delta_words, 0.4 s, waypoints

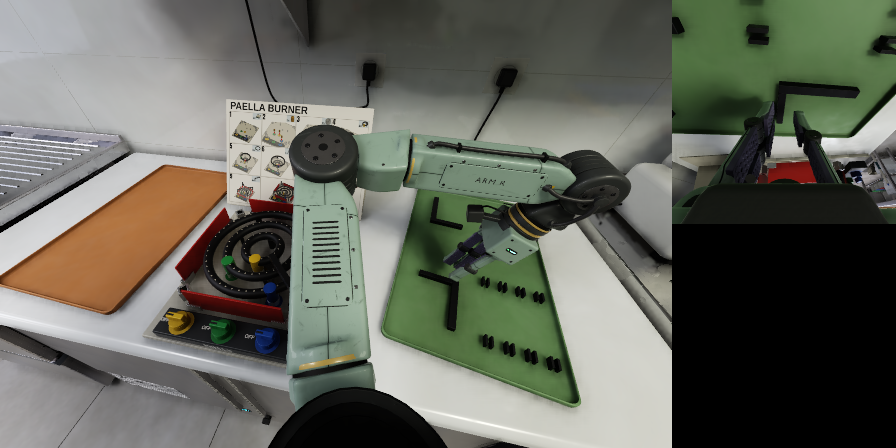R 255 421 318, -36 93 11, -31 -1 -95, 25. Base. Head 11 43. Camera 488, 0 68 73, 100 0 0

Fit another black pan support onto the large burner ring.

R right 12 away 4 tipaway 1 cw 5 tipright 1 open 1 B500500500 E499500
